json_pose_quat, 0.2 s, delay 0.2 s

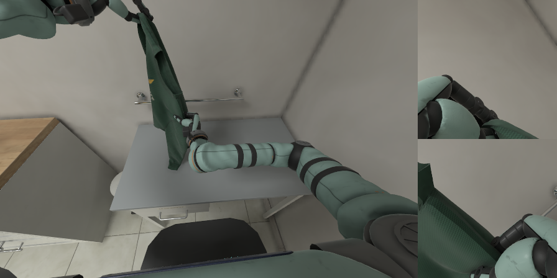R 471 63 558, 60 80 -5, 80 -60 -1, 0, tips 12 31 105, 18 39 105, 2 39 106. L 524 94 812, 41 -65 -64, -64 30 -71, 0, tips 12 -31 105, 18 -41 105, 3 -38 105. Base. Head -6 49. Camera 85 -7 881, 64 -7 -77, -10 -99 0
{"right": {"position": [0.471, 0.063, 0.558], "rotation": [0.310, -0.651, -0.321, -0.615], "gripper": 0.000, "thumb": [0.012, 0.031, 0.105], "index": [0.018, 0.039, 0.105], "middle": [0.002, 0.039, 0.106]}, "left": {"position": [0.524, 0.094, 0.812], "rotation": [0.036, -0.413, 0.806, -0.423], "gripper": 0.000, "thumb": [0.012, -0.031, 0.105], "index": [0.018, -0.041, 0.105], "middle": [0.003, -0.038, 0.105]}, "base": [0.000, 0.000, 0.000], "head": [-0.100, 0.849]}

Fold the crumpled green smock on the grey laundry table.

{"right": {"position": [0.478, 0.048, 0.566], "rotation": [0.316, -0.610, -0.344, -0.640], "thumb": [0.016, 0.062, 0.090], "index": [0.014, 0.021, 0.094], "middle": [0.005, 0.028, 0.099]}, "left": {"position": [0.525, 0.095, 0.810], "thumb": [0.016, -0.062, 0.089], "index": [0.015, -0.021, 0.094], "middle": [0.004, -0.029, 0.099]}, "head": [-0.098, 0.849]}
